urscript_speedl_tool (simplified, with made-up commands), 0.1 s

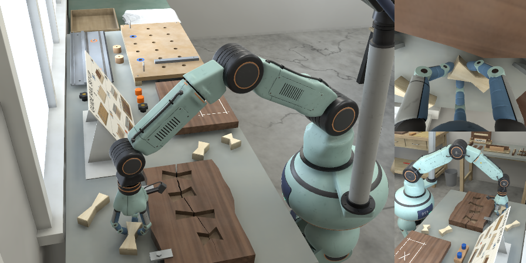R -150 891 779, 0 100 0, -6 0 -100, 29, tips 0 -21 146, 20 11 146, -20 11 146. Base. Camera 916, 2 58 81, 100 -3 0

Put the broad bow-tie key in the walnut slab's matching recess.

speedl(in_tool([0.000, 0.000, -0.070, 0.00, 0.00, 0.00]), a=5)
rq_move(230)
set_thumb([0.000, 0.000, 0.000])
set_index([0.000, 0.000, 0.000])
set_middle([0.000, 0.000, 0.000])
set_base([0.000, 0.000, 0.00])
